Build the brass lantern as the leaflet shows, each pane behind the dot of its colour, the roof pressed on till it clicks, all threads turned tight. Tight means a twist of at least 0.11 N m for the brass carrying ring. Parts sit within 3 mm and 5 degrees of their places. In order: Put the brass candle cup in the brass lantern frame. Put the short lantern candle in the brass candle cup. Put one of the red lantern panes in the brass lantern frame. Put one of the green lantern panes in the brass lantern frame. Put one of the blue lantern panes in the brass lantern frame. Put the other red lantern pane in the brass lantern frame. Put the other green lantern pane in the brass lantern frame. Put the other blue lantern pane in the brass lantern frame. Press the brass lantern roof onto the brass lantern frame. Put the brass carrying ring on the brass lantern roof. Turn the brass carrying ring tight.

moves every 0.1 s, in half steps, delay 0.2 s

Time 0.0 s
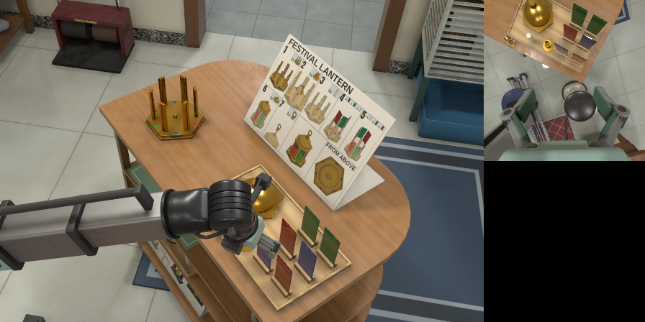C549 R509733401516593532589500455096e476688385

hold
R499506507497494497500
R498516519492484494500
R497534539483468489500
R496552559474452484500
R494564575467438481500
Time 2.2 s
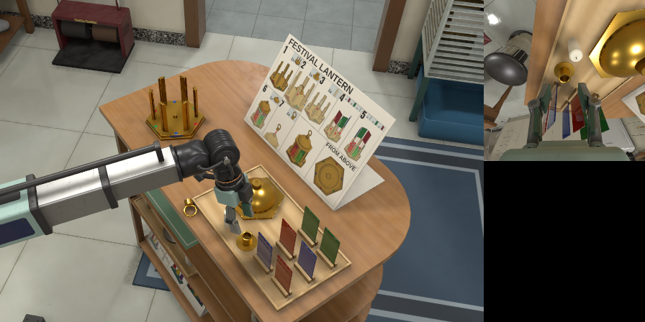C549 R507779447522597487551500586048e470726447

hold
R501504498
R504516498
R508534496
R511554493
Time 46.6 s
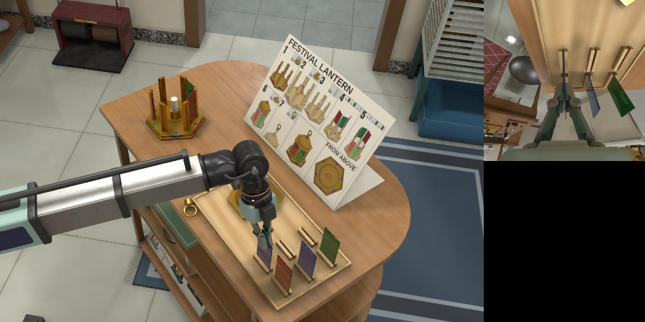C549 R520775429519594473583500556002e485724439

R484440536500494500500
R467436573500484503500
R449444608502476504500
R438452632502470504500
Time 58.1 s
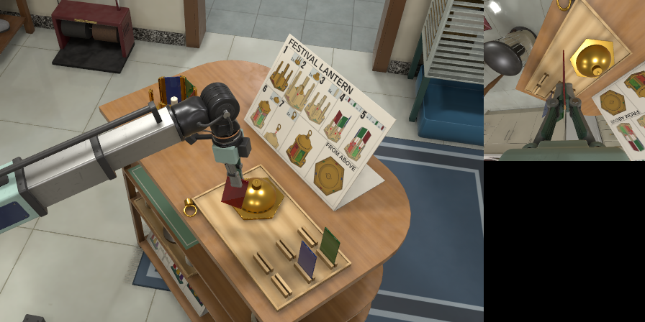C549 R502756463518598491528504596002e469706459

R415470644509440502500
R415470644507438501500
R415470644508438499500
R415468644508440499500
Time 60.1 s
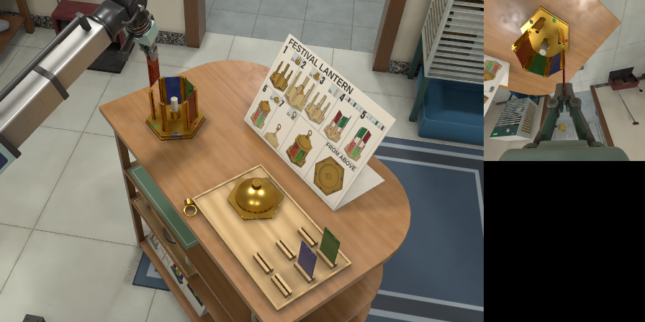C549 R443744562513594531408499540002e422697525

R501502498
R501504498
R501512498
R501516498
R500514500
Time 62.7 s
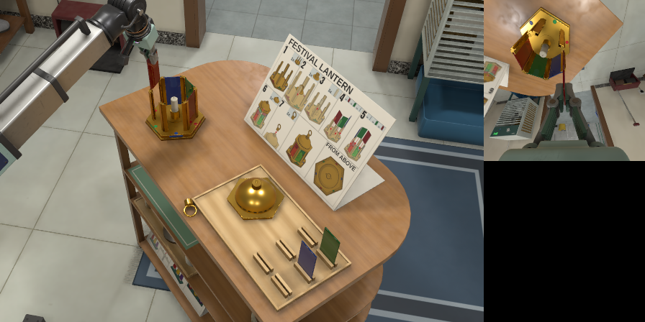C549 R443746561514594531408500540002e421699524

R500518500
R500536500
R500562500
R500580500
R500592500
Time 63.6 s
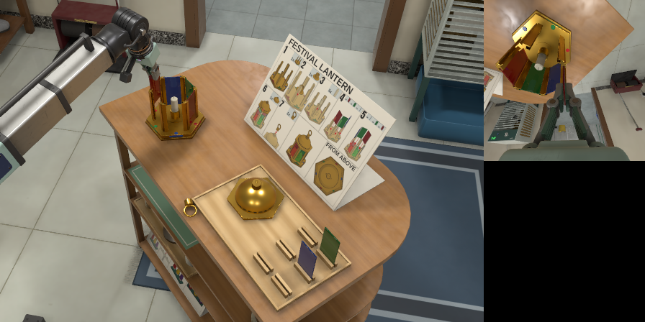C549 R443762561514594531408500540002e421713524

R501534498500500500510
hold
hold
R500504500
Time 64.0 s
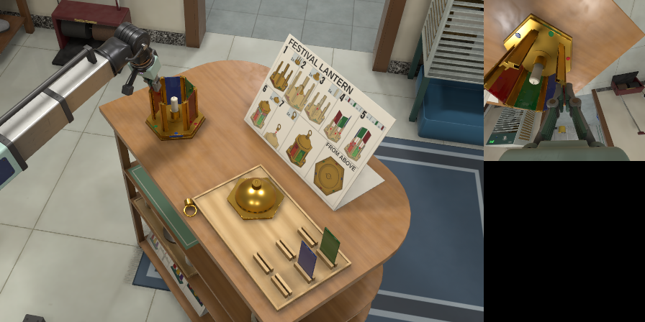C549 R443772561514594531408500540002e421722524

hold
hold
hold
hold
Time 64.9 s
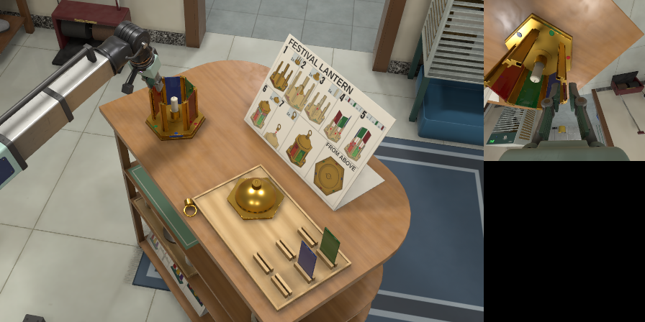C549 R443769561514594531408500540016e421720523

R565400429495534509500
R590442403493546512500
R604478386492554514500
R610504378490558512500
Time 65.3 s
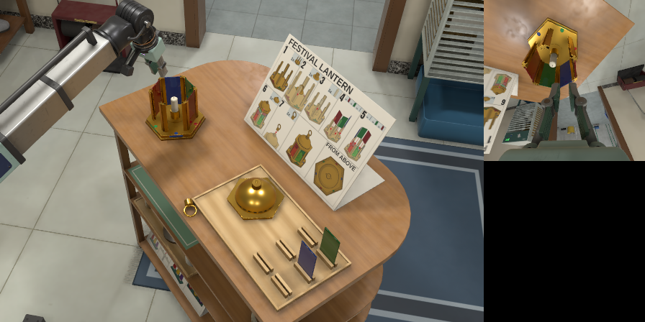C549 R450751554515595527414498551016e425704520

R613516375491562511500
R614520374491562508500
R614522374492562507500
R614520374491562505500
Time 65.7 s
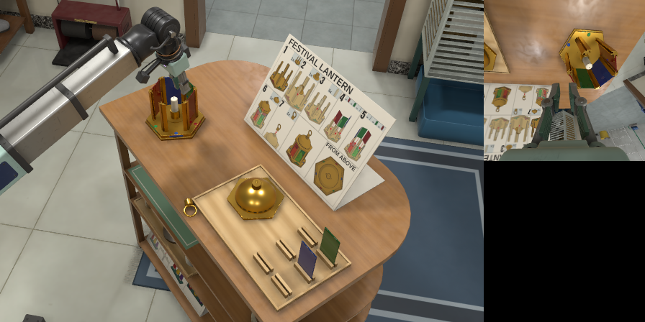C549 R468750534515597518436496576016e440701509

R614520374491562505500
R613520375492562504500
R614520374492562501508
R613520375491562498500
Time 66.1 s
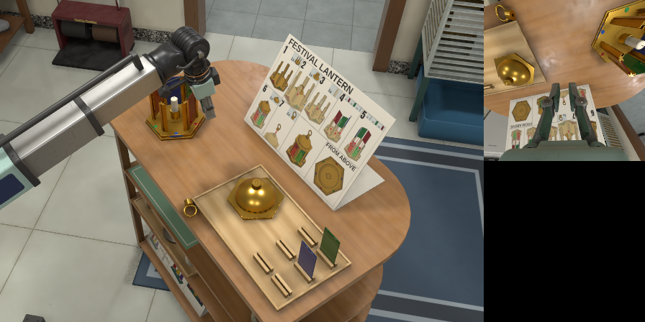C549 R487754514516598508466498594016e456703496

R614520374491562498500
R613520375493562497500
R614520374492562494500
R613518375493562492500
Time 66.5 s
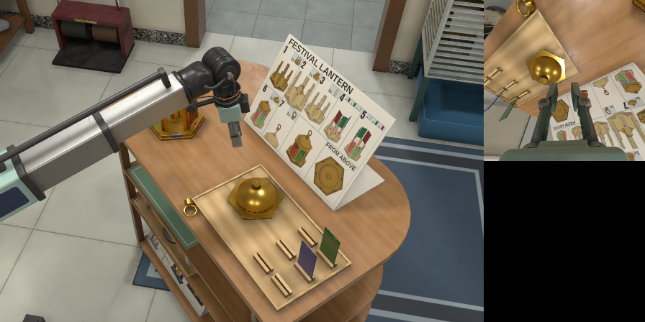C549 R505757494517599498500502600024e472706484

R613520375492562491500
R613520375493562489500
R614520374492560488500
R614518374493560487500
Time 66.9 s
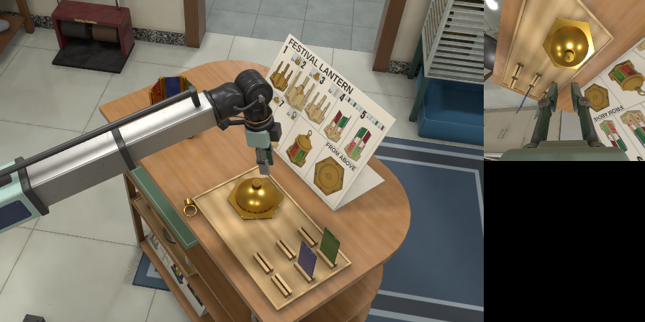C549 R524760473518598488535505594024e489709472

R613518375494560485500
R610520378494558485500
R604520383494556485500
R586516402494546485500
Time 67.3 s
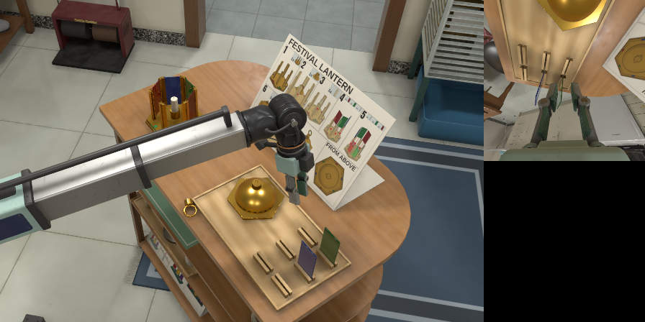C549 R543763453519596478565504576024e506712459

R564510426494534488500
R538506456496520492500
hold
hold
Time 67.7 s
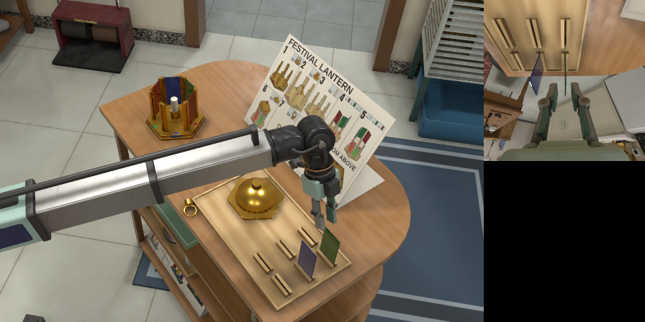C549 R556766438520593470582501558024e520716449

hold
hold
R503512497
R505526494
R508538491
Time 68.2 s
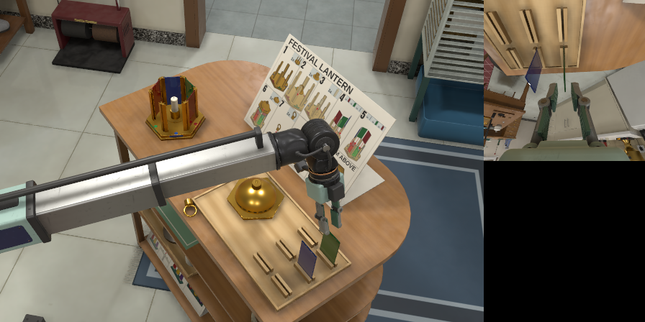C549 R558766436520593469583500555024e522716447

R509542489
R509538489501500498500
R508532491501500498476
R505522494
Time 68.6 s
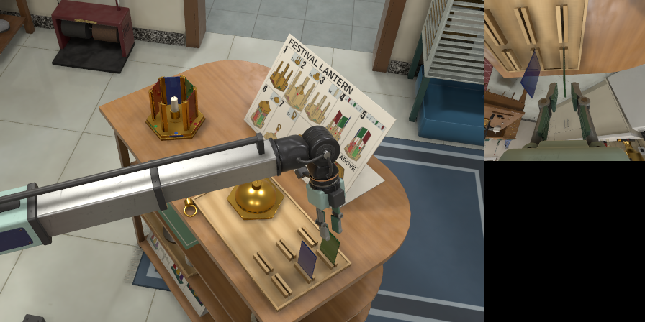C549 R559771435520593469583500555024e523721446

hold
R501504498
hold
hold
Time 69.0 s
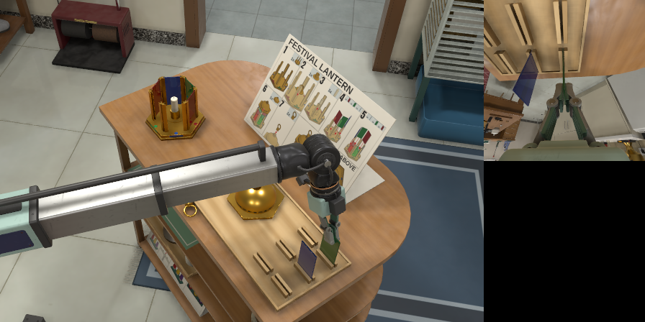C549 R560775433521593470583500555002e524725445

R500500500
R500482500
R499458502500498500500
R486422514501488506500
R467402532500476513500
R441412560499456520500
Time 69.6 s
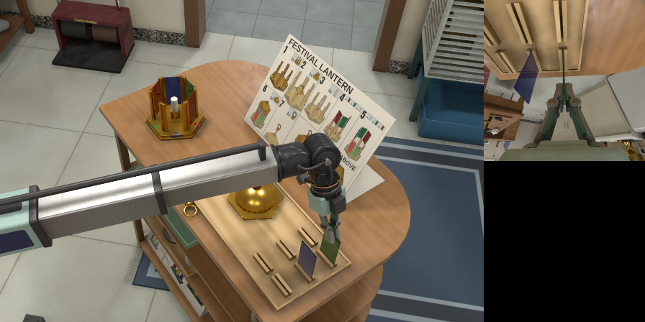C549 R560773433521593470583500556002e524722445

R416436582500438526500
R402460596502426530500
R397472602503420531500
R395474605505418529500
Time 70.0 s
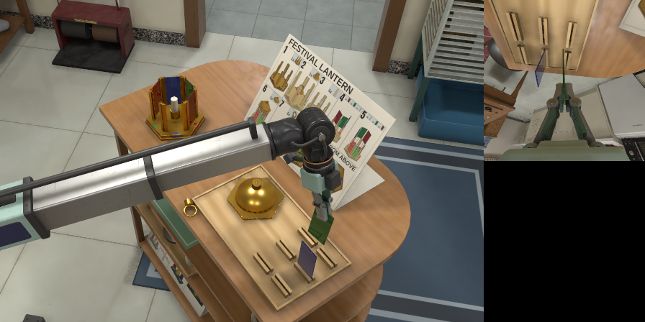C549 R552759441518595474570507571002e518709450

R395476605506418528500
R393476604507418526500
R395476605508416525500
R395476605510416523500
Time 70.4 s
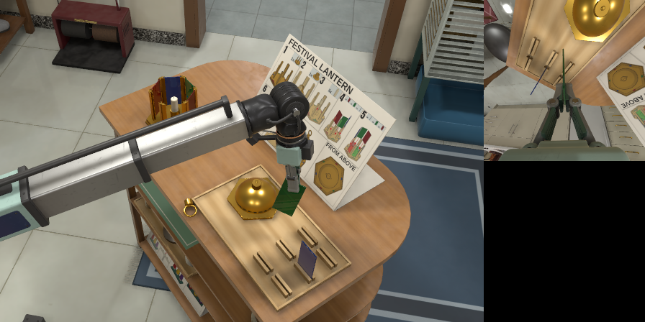C549 R535755458512598482529513595002e505704460

R394478607511416522500
R395478605513416518500
R395476605515416517500
R395476605517414514500
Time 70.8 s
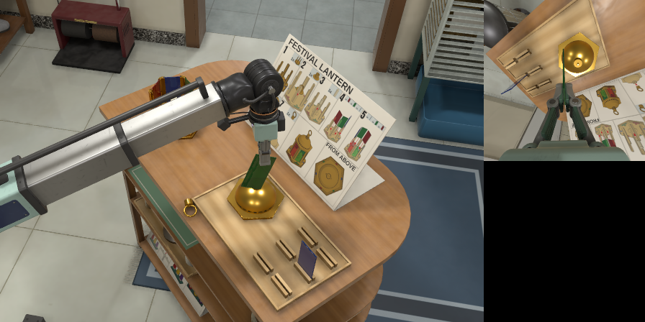C549 R518751475505599491481510598002e492700471

R393476604517414514500
R393478604520416511500
R394476607519416508500
R395476605521416506500
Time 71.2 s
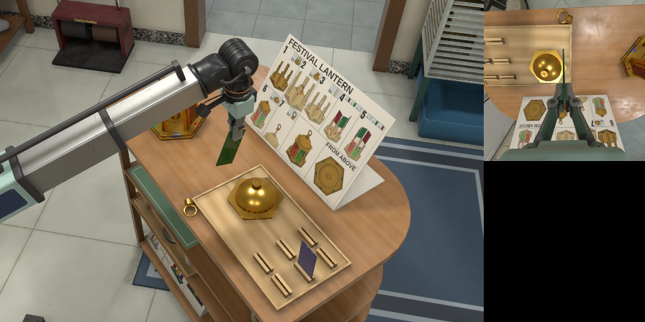C549 R500747492499600501438499578002e480697481

R395476605522416505500
R395476605523416503500
R395476605527416501500
R395476605527416498500
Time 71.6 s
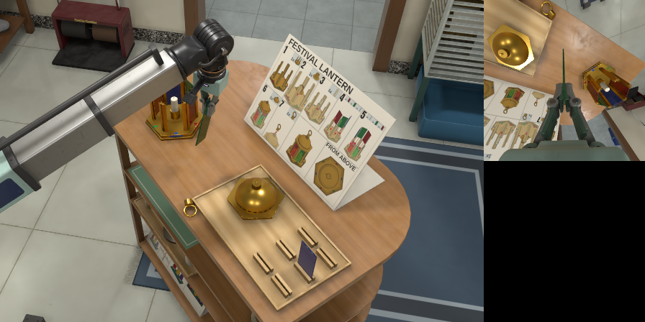C549 R483743510492599509409489540002e467694491

R395476605528416497500
R394476607529418495500
R395478605531420494500
R401492598530424491500
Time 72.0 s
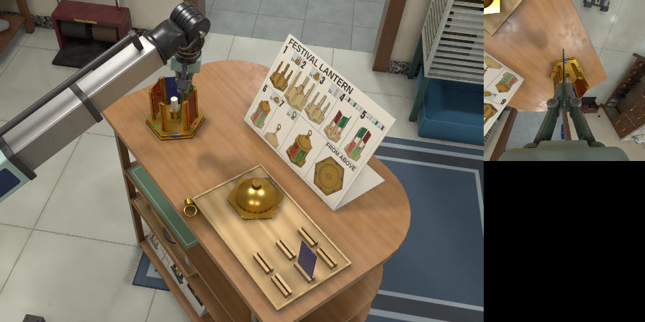C549 R466739527486597518401487492002e455691501

R413512586528434491500
R440534559519454495500
R467546532
R488536511506490499500
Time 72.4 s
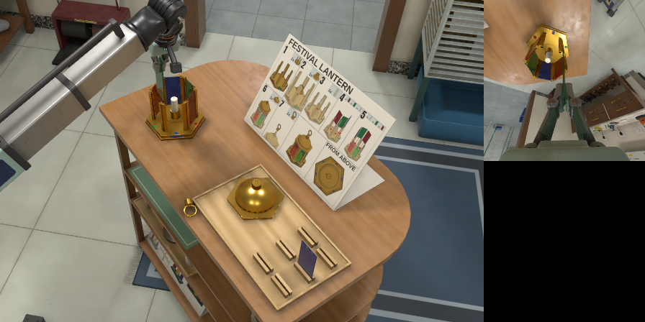C549 R449738543480594527414496450002e444692511

R496522502
hold
hold
hold
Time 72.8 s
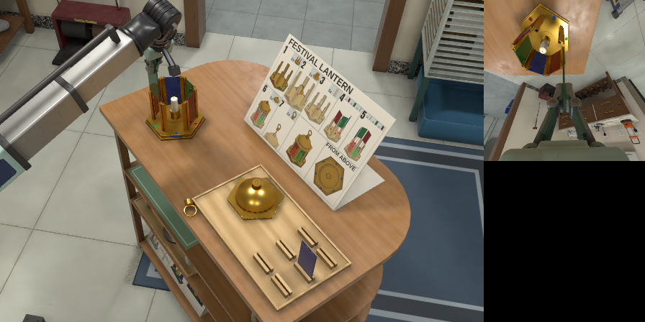C549 R445744547478593529420500440002e441697513

R503500500
R503504500
R503510500
R502516501
R500514500
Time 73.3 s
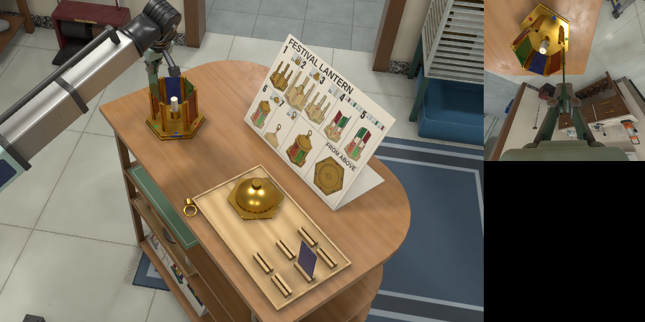C549 R445744547478593529420500440002e441698513

hold
hold
hold
hold
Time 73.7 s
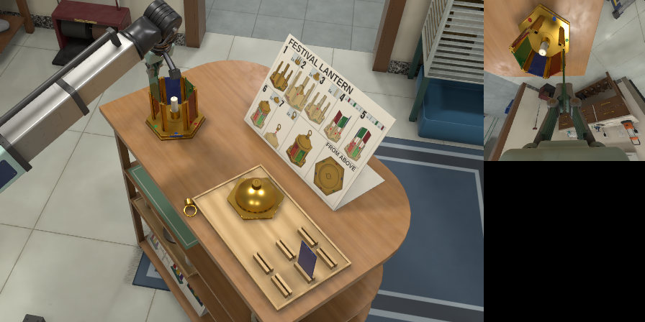C549 R446746547478593529420500441002e441700513

R500516500
R500536500
R500562500
R500582500
R500592500
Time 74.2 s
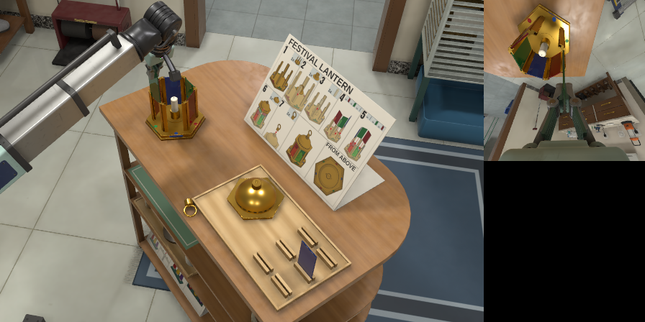C549 R445748547478593529420500441002e441702513

R501596498
R501582498
R500566500
R500548500
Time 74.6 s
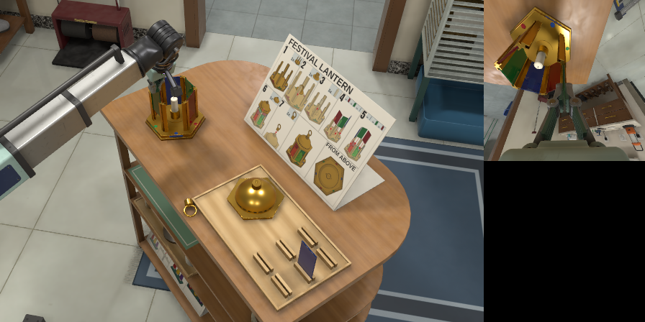C549 R445763547478593529420500441002e441714513

R500534500500500500510
R500520500
hold
hold
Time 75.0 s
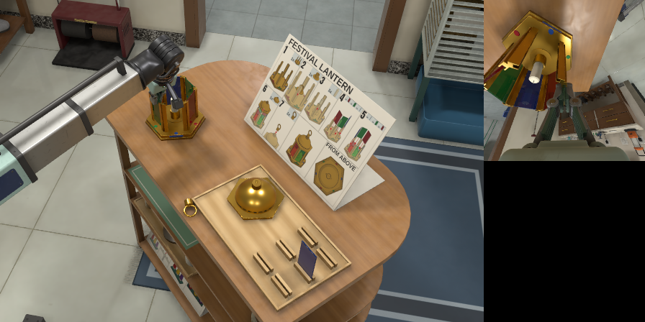C549 R446772547478593529420500441002e441722513

hold
hold
R501478498
R504452495497504500500
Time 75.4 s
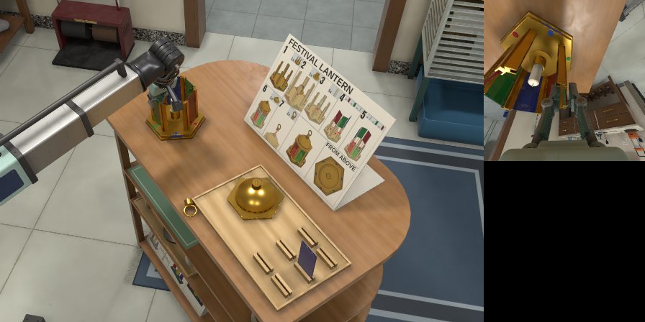C549 R446773547478593529420500441016e441723513

R515418481493514502500
R533400462489528504500
R555412431481548508500
R574442408475564508500
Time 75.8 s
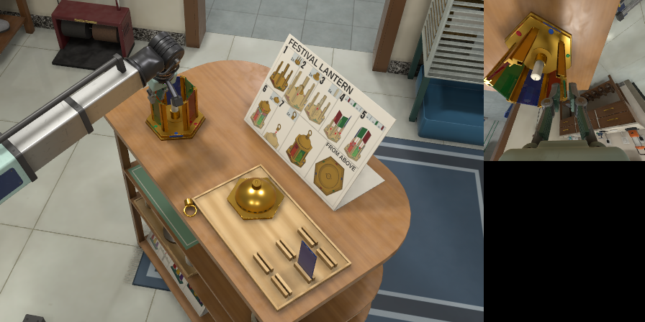C549 R446767546478593529418499443016e441718512

R585478394470576509500
R590498388468582508500
R593508385469584506500
R593512385472586503500
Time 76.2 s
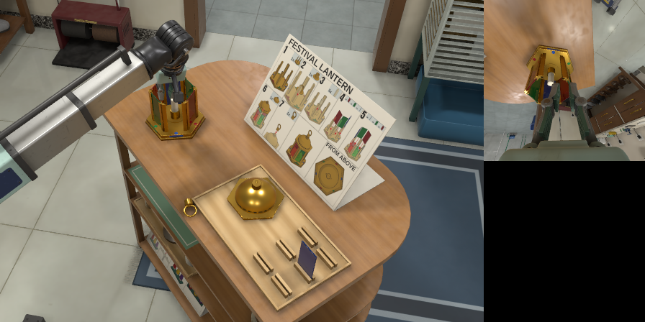C549 R457756534483596523405490471016e448707504

R594512383473586502500
R593512385474586500500
R594512383474588497500
R593512385475588496508
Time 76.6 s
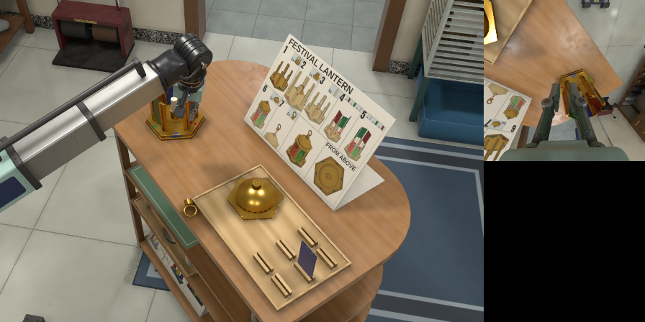C549 R472757515489598514403486521016e458706492

R591512383478588492500
R593512385479588491500
R594512383480588489500
R594512383483588486500
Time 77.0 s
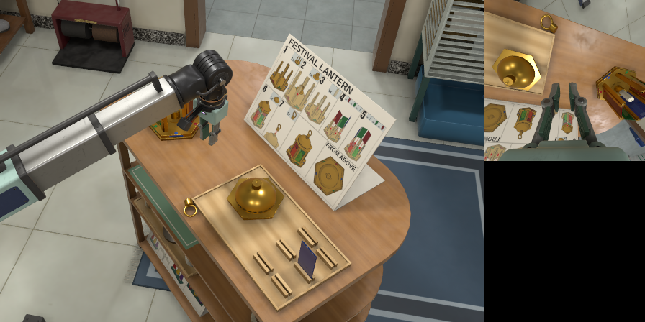C549 R487759496495600505425493566017e469707481

R593512385484586485500
R591512383485586483500
R593512385487586482500
R593512385489588478500
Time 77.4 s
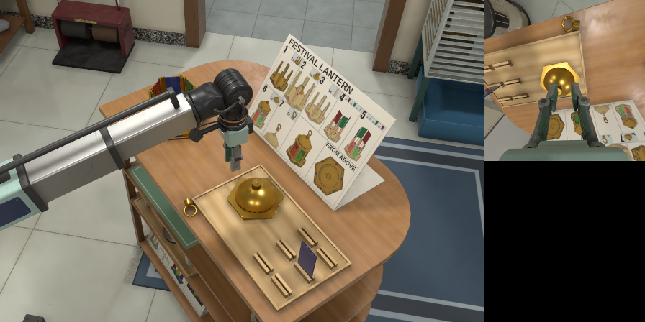C549 R502761477502600496465505594024e479709469

R593512385490588477500
R594510383490586474500
R594510383491586472500
R593510385494584469500
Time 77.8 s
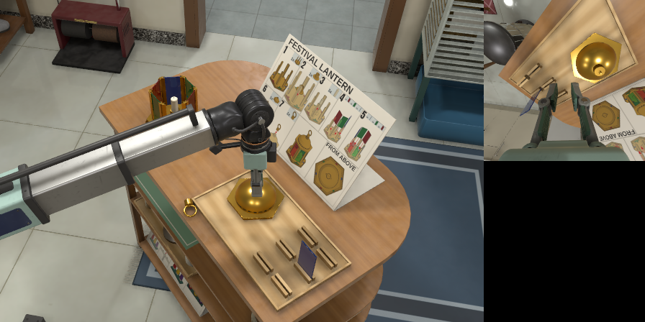C549 R518763458508599487515512598024e490711457

R590512385497582469500
R585512391497578469500
R571510411498564473500
R553506434499548479500
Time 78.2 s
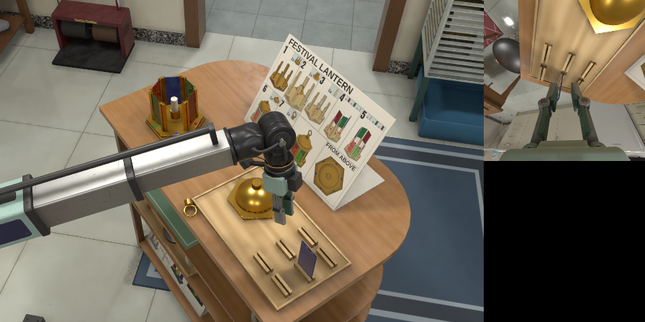C549 R533765439515596477560509579024e501714446

R531502461500528487500
hold
hold
hold
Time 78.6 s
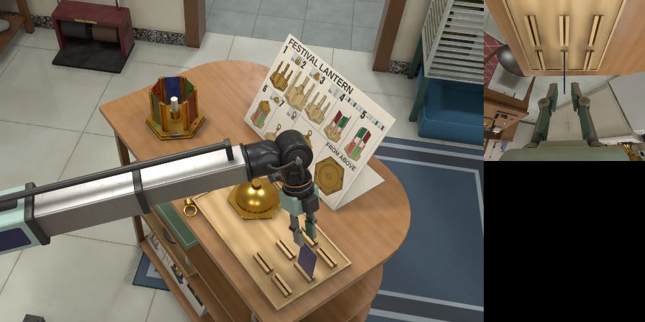C549 R543766427519594472582501557024e508716438

hold
R503512497
R505526494
R508538491
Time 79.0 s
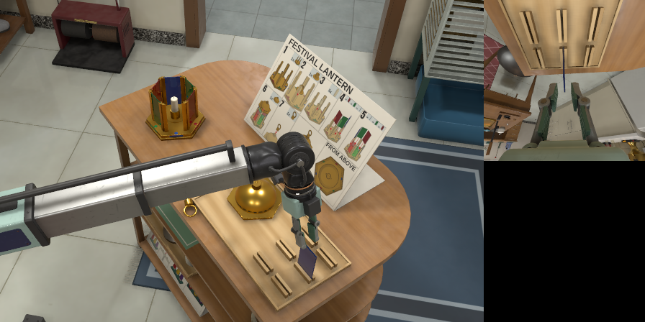C549 R543766426519594471583500556024e508716437

R507542488
R506540489
R506534489500500500476
R505522494
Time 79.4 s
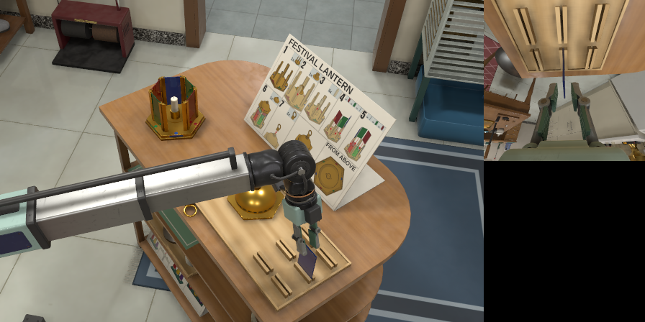C549 R544772425519594471583500556024e509721436

hold
hold
hold
hold
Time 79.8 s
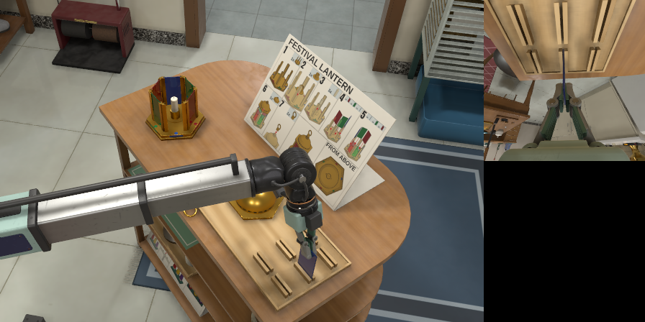C549 R545775424519594471583500556002e510724435

R500498500
R500480500
R496456505
R475438534500492500500
R449432570502482501500
R425440604502474504500
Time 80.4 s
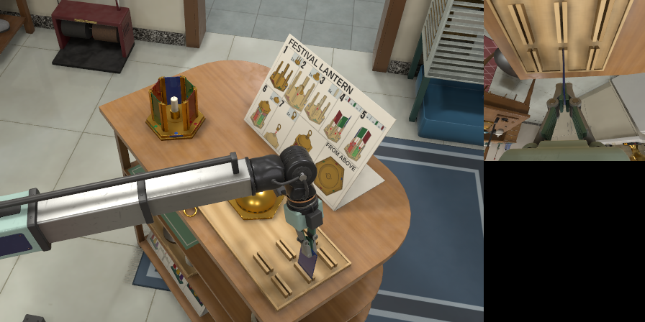C549 R545773424519594471583500556002e510722435

R410450622502468504500
R403458630502466504500
R401464633503464503500
R401464633503464503500
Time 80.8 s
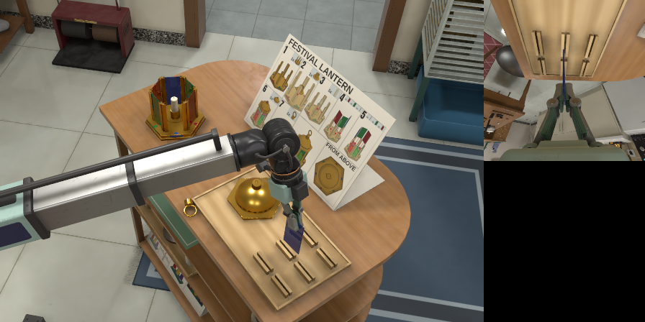C549 R535763438521594475576501565002e499713446

R401464636503464503500
R401464636503464503500
R401464636503464503500
R400464635503464503500
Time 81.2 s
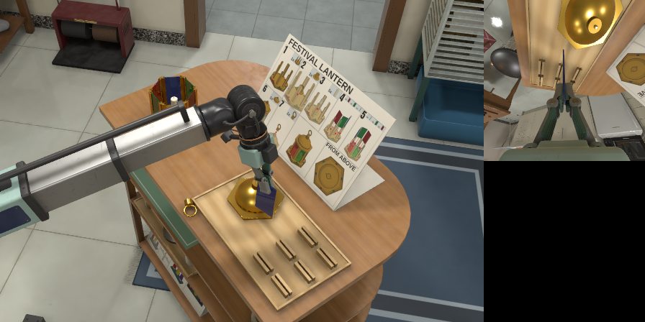C549 R519757459525595480561501579002e482708461

R400464635502464501500
R400464635502464501500
R400464635501464498500
R401464636501462498500
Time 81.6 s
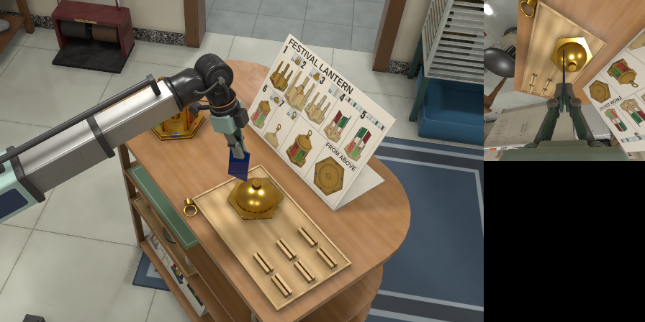C549 R503751482527595487544500590002e466703477

R401464636501462498500
R401462636501464498500
R400464635500464497500
R400464635500464497500
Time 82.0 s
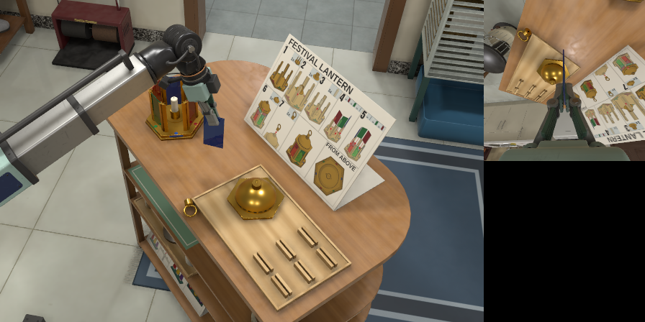C549 R486745504530595493524500597002e450698493

R400466635501464496500
R403480630501466496500
R412498619499468494500
R439524582500478497500
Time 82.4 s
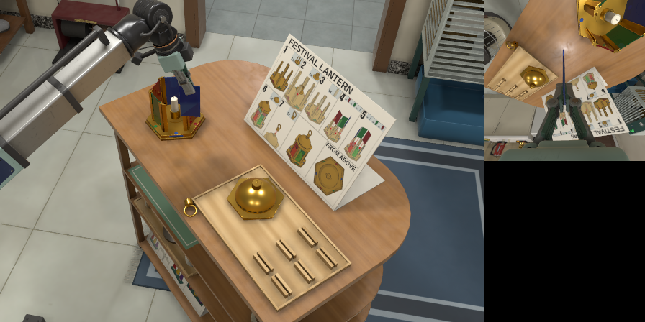C549 R470739526533594499504500600002e435693509

R467542545
R489538517
R496524505
hold
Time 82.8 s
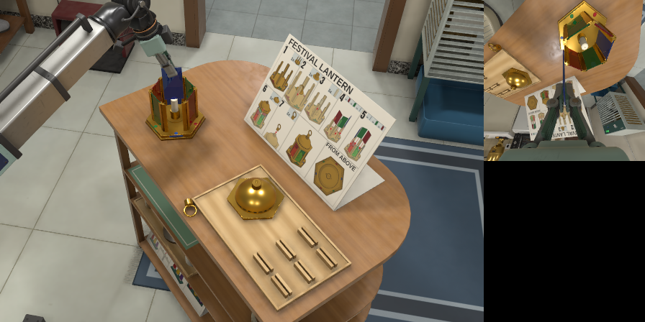C549 R459741541535594503490500600002e424695520

hold
hold
hold
R501502498500498500500
